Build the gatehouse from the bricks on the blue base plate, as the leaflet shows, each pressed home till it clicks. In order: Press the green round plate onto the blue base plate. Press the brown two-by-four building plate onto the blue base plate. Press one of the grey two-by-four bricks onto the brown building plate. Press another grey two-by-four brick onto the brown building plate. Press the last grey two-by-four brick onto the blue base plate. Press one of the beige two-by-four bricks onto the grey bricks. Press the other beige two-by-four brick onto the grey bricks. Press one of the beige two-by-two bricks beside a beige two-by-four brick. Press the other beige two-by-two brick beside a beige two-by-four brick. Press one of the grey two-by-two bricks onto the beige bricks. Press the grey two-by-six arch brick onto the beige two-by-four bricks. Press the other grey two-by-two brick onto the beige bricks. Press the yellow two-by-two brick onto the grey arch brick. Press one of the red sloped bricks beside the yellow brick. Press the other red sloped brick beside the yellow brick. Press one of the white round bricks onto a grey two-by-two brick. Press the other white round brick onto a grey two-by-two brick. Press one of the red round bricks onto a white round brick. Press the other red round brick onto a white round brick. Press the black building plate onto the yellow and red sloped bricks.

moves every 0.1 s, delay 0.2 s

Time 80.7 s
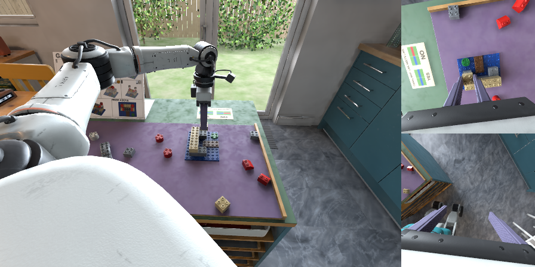C542 R601543227500600500567500426128e605507159 L504608384500600500496500400030e440536345 E548541

hold
L499502501
L499504502
L499508502
L500511500
L500510500
L499508500
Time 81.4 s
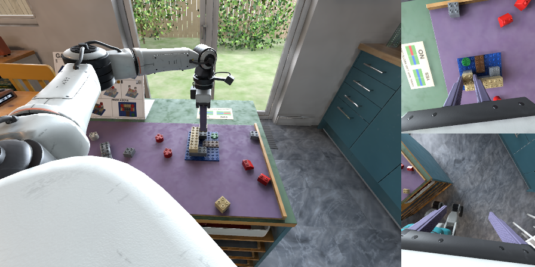C542 R601543227500600500567500426128e605507159 L504611385500600500496500400030e440537345 E548541

L499508500
L500508500
L500507500
L500509500
L500511500
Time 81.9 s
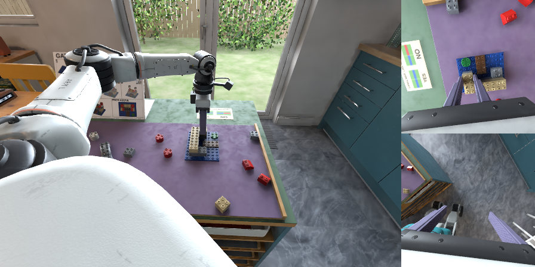C542 R601543227500600500567500426128e606507159 L504615385500600500496500400030e440539346 E548541

L500511500
hold
hold
L500506500
L500502500
L500501500
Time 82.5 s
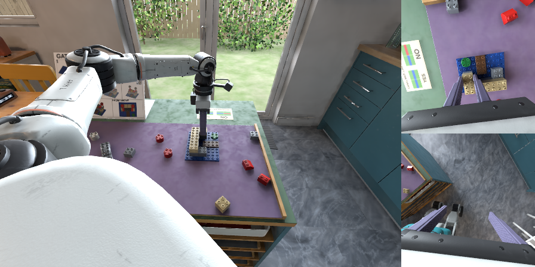C542 R601543227500600500567500426128e606507159 L504616385500600500496500400030e441539346 E548541

hold
hold
L500501500500500500515
L500501500500500500511
hold
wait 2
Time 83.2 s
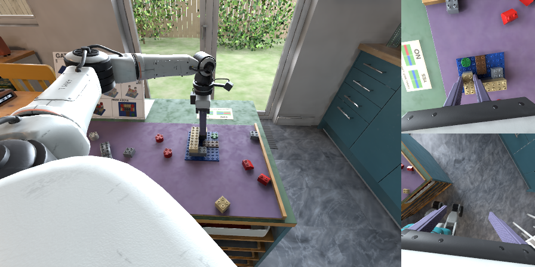C542 R601543227500600500567500426128e605507159 L504615385500600500496500400030e440539345 E548541

hold
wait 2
L500498500
L500487500
L501477495500498500500
L505476477500493500500
